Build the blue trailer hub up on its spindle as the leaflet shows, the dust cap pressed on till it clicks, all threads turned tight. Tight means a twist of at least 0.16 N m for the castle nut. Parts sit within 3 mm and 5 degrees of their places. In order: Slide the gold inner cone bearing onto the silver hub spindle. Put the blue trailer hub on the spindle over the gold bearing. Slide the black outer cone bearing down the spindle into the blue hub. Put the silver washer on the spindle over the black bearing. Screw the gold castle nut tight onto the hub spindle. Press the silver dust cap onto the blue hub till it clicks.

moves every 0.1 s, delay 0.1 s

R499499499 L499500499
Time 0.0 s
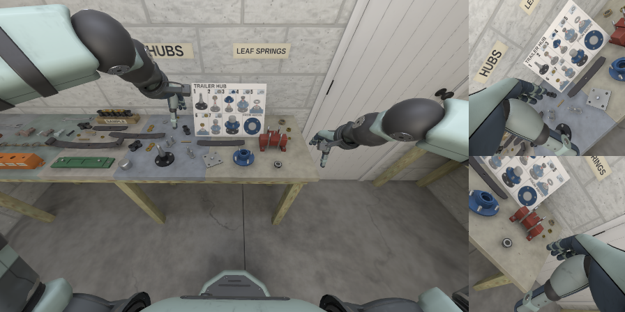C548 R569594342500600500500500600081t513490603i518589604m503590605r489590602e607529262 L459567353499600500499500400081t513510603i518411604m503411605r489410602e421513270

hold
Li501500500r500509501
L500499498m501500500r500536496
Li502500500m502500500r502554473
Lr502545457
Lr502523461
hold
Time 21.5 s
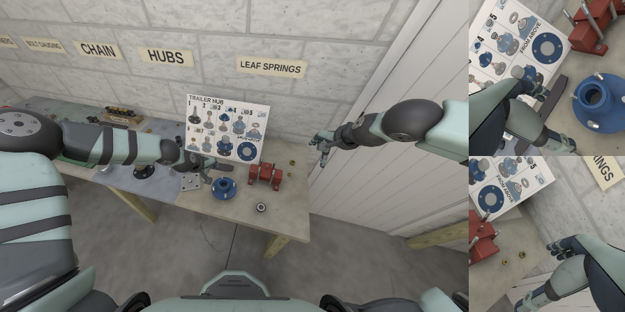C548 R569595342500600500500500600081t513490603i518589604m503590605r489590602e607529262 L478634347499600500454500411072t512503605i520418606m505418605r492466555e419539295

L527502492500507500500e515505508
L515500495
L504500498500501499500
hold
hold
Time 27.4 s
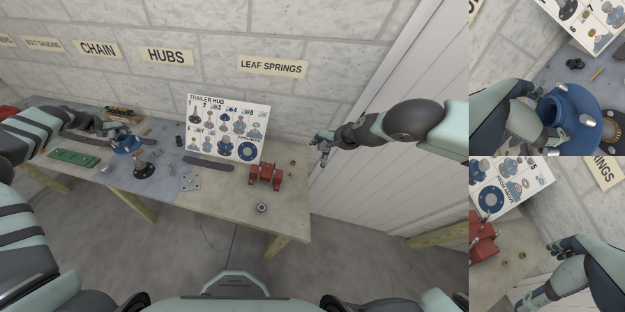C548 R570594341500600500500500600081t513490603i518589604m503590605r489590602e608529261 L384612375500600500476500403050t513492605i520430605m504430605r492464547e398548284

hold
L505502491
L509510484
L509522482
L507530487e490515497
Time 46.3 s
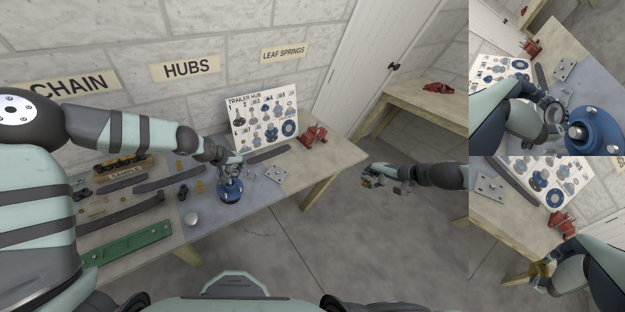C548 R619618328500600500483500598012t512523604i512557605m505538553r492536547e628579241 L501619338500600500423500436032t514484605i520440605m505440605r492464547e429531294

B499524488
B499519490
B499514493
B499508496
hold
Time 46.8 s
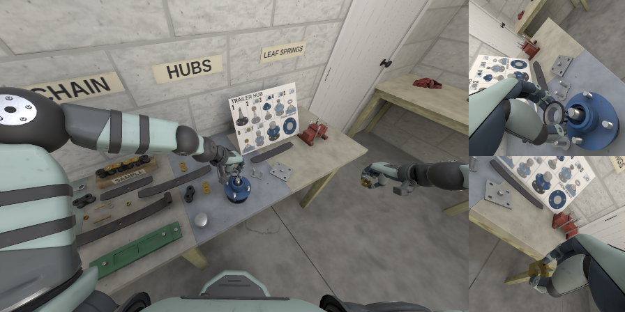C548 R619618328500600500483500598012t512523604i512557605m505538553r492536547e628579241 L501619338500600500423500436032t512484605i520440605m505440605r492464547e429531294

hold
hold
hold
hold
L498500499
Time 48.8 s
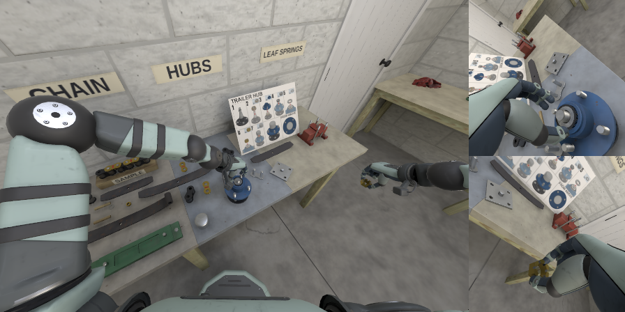C548 R618618328500600500483500598012t512523604i512557605m505538553r492536547e627579241 L504626339500600500423500436040t513488605i521435605m505436605r492464547e433535298

Lr500501505
Lr500500504
hold
hold
hold
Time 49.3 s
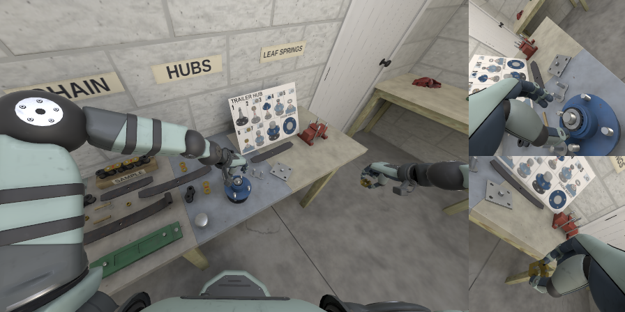C548 R618618328500600500483500598012t512523604i512557605m505538553r492536547e627579241 L504623339500600500423500436045t512490605i520433605m505432605r492466555e432533297

hold
L500499498
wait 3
Li500499500m500501500
Lt500505501i499493501m500509498
Lt500512500i496486500m499524483
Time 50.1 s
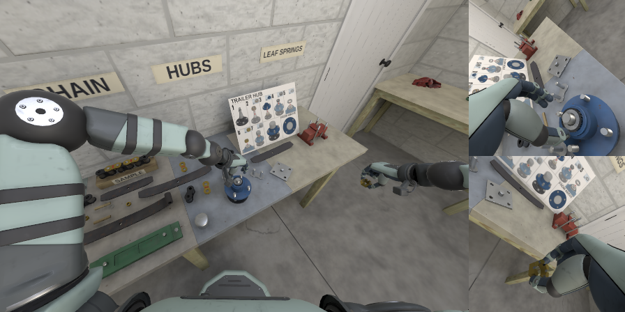C548 R618618328500600500483500598012t512523604i512557605m505538553r492536547e627579241 L504623339500600500423500436045t512490605i520432605m505432605r492466555e432533297

Lt500518499i494482499m500529467
Lt500516498i494485498m501520466
Lt500511498m501509476
Lm500501489
Lm500501493
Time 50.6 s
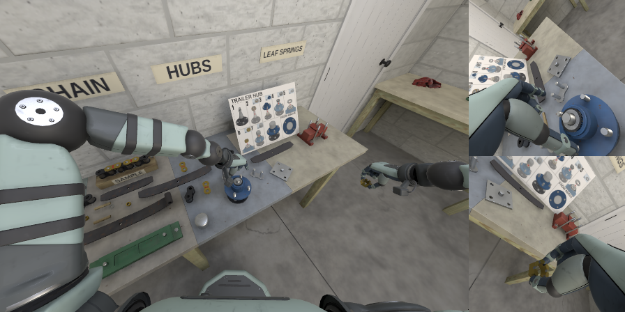C548 R618618328500600500483500598012t512523604i512557605m505538553r492536547e627579241 L504623339500600500423500436059t512509604i513412604m505462569r492466555e432533297

hold
L494500503500498500500t500497501i500504501
Rt500514496 L486501510500495500500t500493501i500507499
L476503518500491499500t500491499i500510495
L467504526500486499500t500489494i500510490e485509502
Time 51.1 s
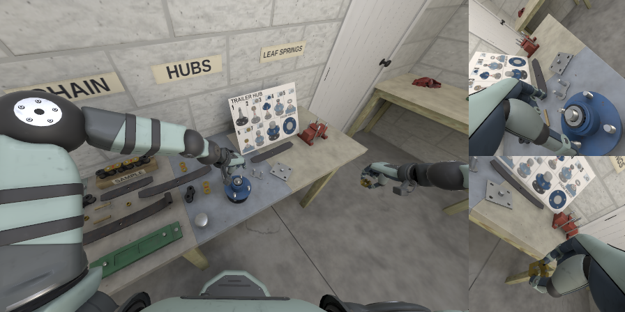C548 R618618328500600500483500598012t512523604i512557605m505538553r492536547e627579241 L502623341500600500425500433055t512508604i513417606m505463562r492466555e431534297

L461504532500483500500t500489489i500509487e485510502
L459506533500483500500t501489488i500504493
L459508533500482500500t500495493i500503495
L459508535500481500500t500497496i500500499
L461509535500481500500t499499501i500503499
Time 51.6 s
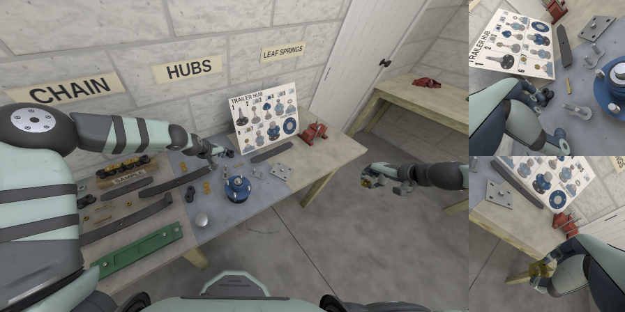C548 R618618328500600500483500598012t512523604i512557605m505538553r492536547e627579241 L482627358501600500449500414032t513491593i513430593m505463562r492466555e424539298

L462511534500482500500t500501500i500500499
L462513535500482501500t500499500i500501500
L463514536500483501500t500495499i500504499m500500498r500500499
L463517536500483500500t500499499i500501500m500500501r500500501
L465518536501484500500t500497499i500504499m500500499r500500499
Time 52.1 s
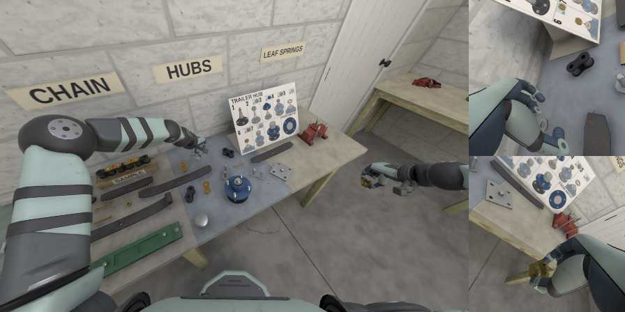C548 R618618328500600500483500598012t512523604i512557605m505538553r492536547e627579241 L461633378500600499480499402029t513490592i513432592m505463562r492466555e425547302

L467519536501484500500t500501499i500498500m500500501r500500501
L468520535500484500500
L473518529500485500500
L480513521501489501500
L488507512501494501500
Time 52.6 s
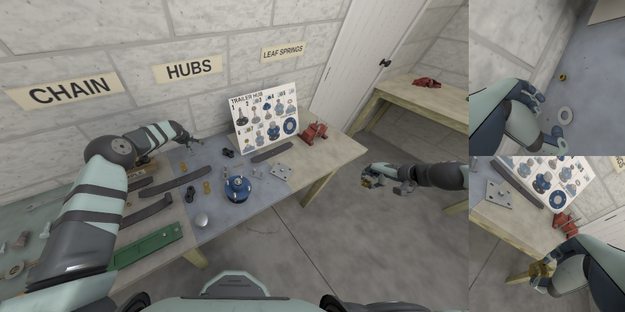C548 R618618328500600500483500598012t512523604i512557605m505538553r492536547e627579241 L445644397501600499509499400028t513489591i513432592m505463562r492466556e434565309

L495502504501498500500
hold
hold
hold
L499508499
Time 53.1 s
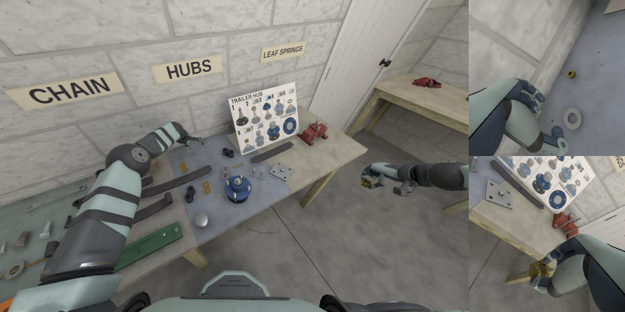C548 R618618328500600500483500598012t512523604i512557605m505538553r492536547e627579241 L442646401500600500515500401029t513489591i513432592m505463562r492466556e437571310

L499519499
L499525498
L499526499
L499523499
Rt502514496 L499518498
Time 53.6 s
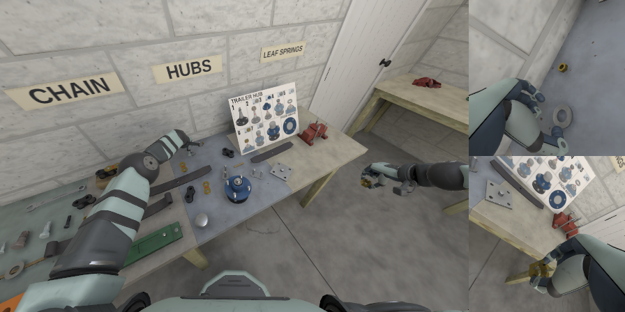C548 R618618328500600500483500598012t512523604i512557605m505538553r492536547e627579241 L442656401500600500515500401029t513489591i513432592m505463562r492466556e441581310

L499509497
L499502497
hold
hold
hold
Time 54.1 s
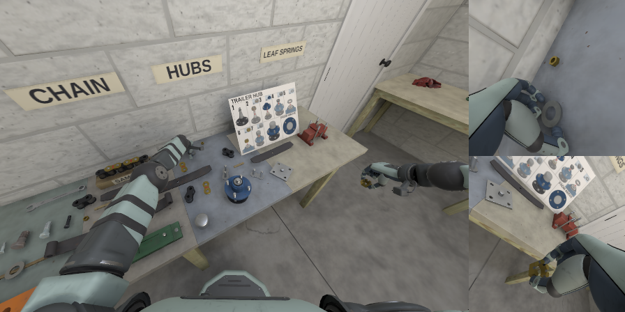C548 R618618328500600500483500598012t512523604i512557605m505538553r492536547e627579241 L443661401501600500514500401029t513489591i513432591m505463562r492466556e443587309

hold
hold
L499498496
hold
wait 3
L500500498
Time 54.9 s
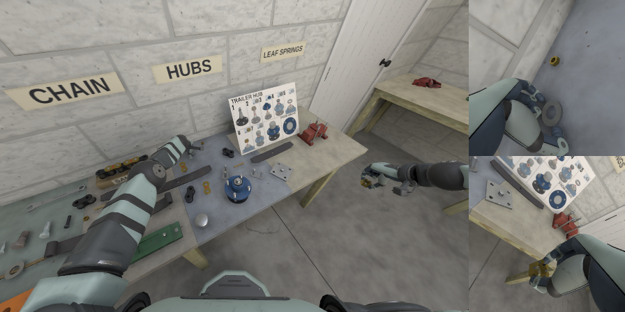C548 R618618328500600500483500598012t512523604i512557605m505538553r492536547e627579241 L442661401501600500515500401029t513489591i513432592m505463562r492466556e442586309

L501501498500500501500t501498500i500502500
Lt501494500i500505500
Lt501490499i501508500
L500500497t501490499i501511500
Lt500500499i500501500
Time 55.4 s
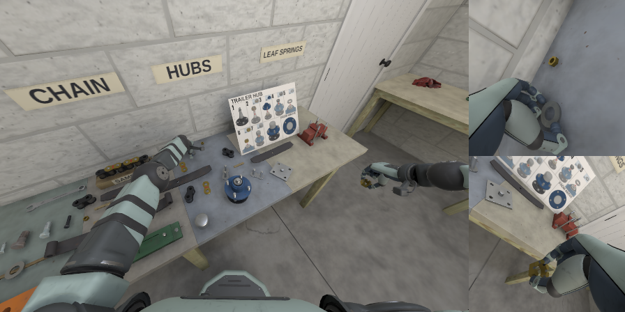C548 R618618328500600500483500598012t512523604i512557605m505538553r492536547e627579241 L443661401500600500515500401019t514483591i514437591m505463562r492466556e444588309

Lt500500499i500501499m500500498r500500498
Lm500500497
Lt500497499i500503499r500500497
Lt500497500i500504500m500500497
Lt500497500r500500498
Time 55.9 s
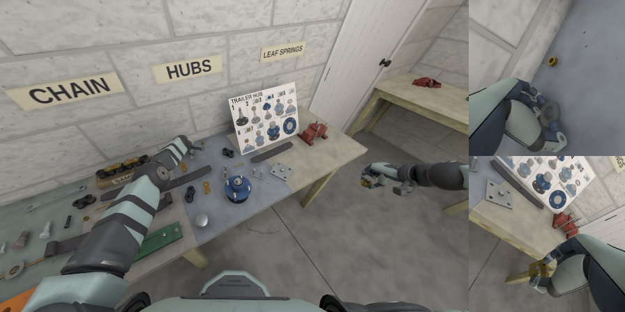C548 R618618328500600500483500598012t512523604i512557605m505538553r492536547e627579241 L443661401500600500515500401018t513482590i514439591m505463559r492466553e444588309

Lt501496500m500500498r500499498
hold
L499499497
L499498497
hold
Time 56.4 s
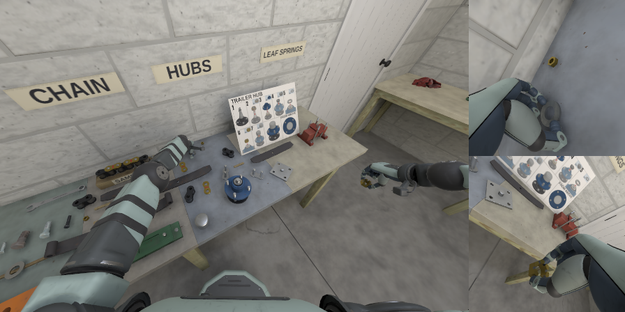C548 R618618328500600500483500598012t512523604i512557605m505538553r492536547e627579241 L443661401500600500515500401018t514482591i514439591m505463557r492465551e444587309

Lt500495499i501505499
L499498498
Lt500494498i501506498m500500498r500500499
L499498497
L499497497t500492498i501507498m500500498r500500498
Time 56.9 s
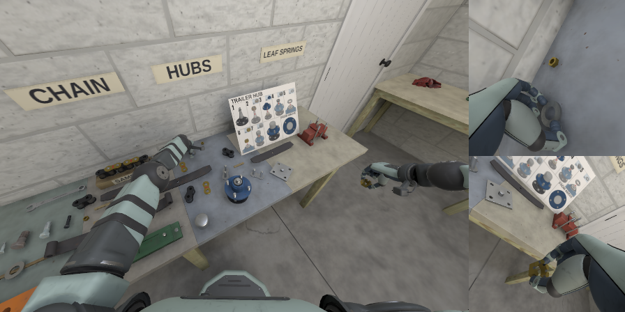C548 R618618328500600500483500598012t512523604i512557605m505538553r492536547e627579241 L443661401500600500514500401018t514482591i514439592m505463556r492465550e444587309

L499495497
L499492497i501508497m500499498r500499498
L499484497
L500475497500500499500
L504463493
